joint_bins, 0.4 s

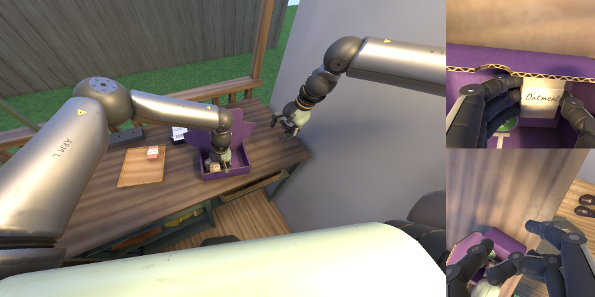R joints 117 59 -115 111 -74 10 -79, 524 -307 203, 14 11 -98, -75 -63 -18, 6, tips 0 -45 145, 23 15 147, 0 -21 98, -23 14 147. L joints 94 -1 -117 87 -65 2 93, 492 -41 30, 6 3 -100, -9 100 2, 46, tips 0 59 145, 23 -5 142, 0 -5 142, -23 -5 142. Torso joints 760. Base. Head -7 53. Camera 129 -12 656, 59 -7 -80, -12 -99 0

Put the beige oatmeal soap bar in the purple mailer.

128 128 128 128 128 128 128 12 128 128 128 128 128 128 128 128 128 128 128 128 129 127 126 128 130 129 129 118 128 154 128 128 111 135 128 111 135 128 111 135 128 128 128 128 128 128
